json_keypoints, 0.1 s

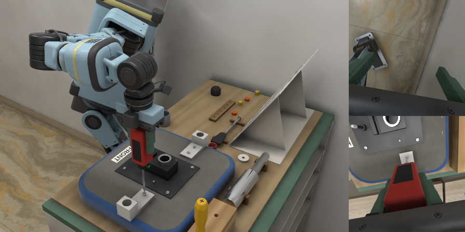R 177 -697 1092, 0 -1 -100, 88 -48 0, 42. L -24 279 341, -4 9 -100, 50 87 6, 110. Base. Camera 313 -1421 1648, -6 84 -54, 100 7 0
{"right": {"points": [177.1, -696.4, 1211.8, 149.9, -682.3, 1091.7, 204.0, -712.2, 1091.8]}, "left": {"points": [-18.9, 268.5, 459.9, 8.4, 335.6, 344.3, -56.3, 223.1, 336.8]}, "base": [0.0, 0.0, 0.000]}

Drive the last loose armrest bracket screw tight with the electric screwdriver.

{"right": {"points": [176.6, -695.6, 1205.5, 153.7, -683.9, 1085.4, 199.1, -709.0, 1085.5]}, "left": {"points": [-19.1, 268.6, 459.9, 8.3, 335.6, 344.2, -56.5, 223.2, 336.8]}}
